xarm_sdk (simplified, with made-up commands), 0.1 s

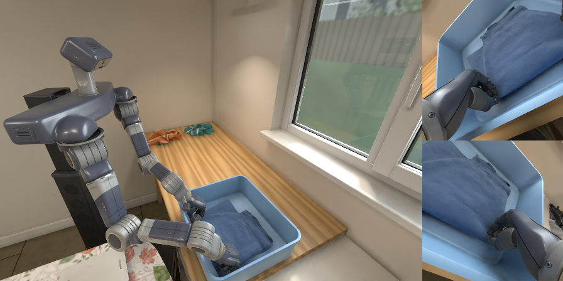R 509 -387 826, -16 -6 -99, 93 34 -17, 3, tips 15 37 125, 21 55 125, 4 56 125, -13 57 122, -28 59 109. L 417 -178 827, -16 -6 -99, -93 -34 17, 3, tips 15 -38 124, 21 -54 125, 4 -56 125, -12 -57 122, -27 -59 109. Base. Camera 440 -788 1542, 7 88 -46, 100 -8 0
right.set_servo_cartesian([508.7, -387.1, 826.3, -170.4, 0.0, 110.1])
right.set_gripper_position(29)
right.move_thumb(14.8, 37.2, 124.9)
right.move_index(21.0, 55.0, 124.7)
right.move_middle(4.0, 55.9, 125.3)
right.move_ring(-12.5, 56.8, 121.6)
right.move_little(-28.0, 58.9, 109.0)
left.set_servo_cartesian([416.7, -177.8, 827.1, 170.3, -0.4, -70.0])
left.set_gripper_position(23)
left.move_thumb(15.3, -37.7, 124.1)
left.move_index(21.0, -54.2, 124.8)
left.move_middle(4.2, -56.4, 125.1)
left.move_ring(-12.1, -57.4, 121.7)
left.move_little(-27.4, -58.9, 109.3)
base.move(0.0, 0.0, 0.0)

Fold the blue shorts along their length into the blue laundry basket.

right.set_servo_cartesian([508.0, -388.3, 819.8, -169.9, -0.1, 110.0])
right.set_gripper_position(79)
right.move_thumb(14.6, 37.4, 124.3)
right.move_index(22.1, 63.1, 127.8)
right.move_middle(4.2, 58.0, 126.5)
right.move_ring(-12.6, 57.0, 121.7)
left.set_servo_cartesian([416.6, -176.3, 819.5, 170.0, 0.3, -70.0])
left.set_gripper_position(78)
left.move_thumb(14.3, -38.5, 124.1)
left.move_index(22.0, -65.2, 127.7)
left.move_middle(4.1, -58.1, 126.3)
left.move_ring(-12.1, -58.2, 121.7)
left.move_little(-27.0, -59.1, 109.2)
